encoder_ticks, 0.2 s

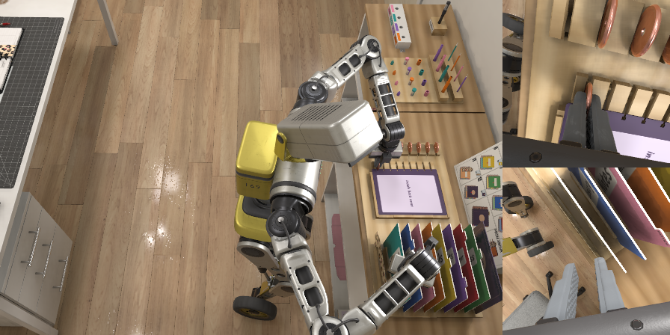R joints 108 64 -100 116 -74 82 -28, 393 -225 1047, 4 21 -98, 98 -19 0, 20. L joints 88 64 -118 121 -107 65 163, 337 264 843, 1 0 -100, 98 21 1, 3. Torso joints 437. Base. Camera 46 -708 2310, -10 50 -86, 98 21 1
3279,2774,913,3367,1202,2978,1735,20,3054,2775,700,3427,826,2790,3908,3,437,0,0,2048

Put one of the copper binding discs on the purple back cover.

3280,2770,914,3362,1204,2980,1734,20,3039,2768,693,3416,816,2775,3912,0,435,0,0,2048
